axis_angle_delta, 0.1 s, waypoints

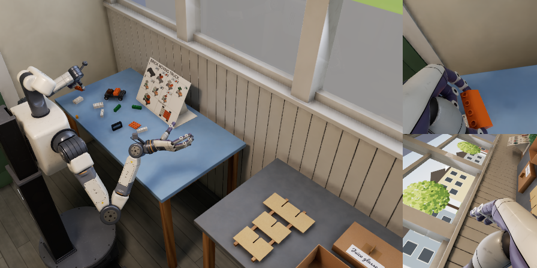R 480 -471 366, 93 -2 36, -2 -100 1, 96, tips 15 -12 123, 21 106 124, 4 106 125, -13 107 122, -28 104 102. L 467 586 102, 32 11 -94, 33 -94 0, 39, tips 15 -10 125, 15 -83 126, 7 -45 63, -10 -42 56, -22 -41 51. Base. Camera -289 -1475 1410, 51 57 -65, 74 -67 -2

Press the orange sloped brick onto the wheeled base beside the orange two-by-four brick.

right position: 0.0 0.1 0.0; rotation: -0.10 0.02 0.99 0.6
left position: 4.5 -3.2 0.8; rotation: 0.00 0.01 -1.00 26.6; gripper: 2.5; thumb: 0.1 -1.5 -0.1; index: 0.1 1.4 -0.1; middle: 0.0 0.0 0.0; ring: 0.0 0.0 0.0; little: 0.1 0.2 0.2
base: 0.0 0.1 0.0
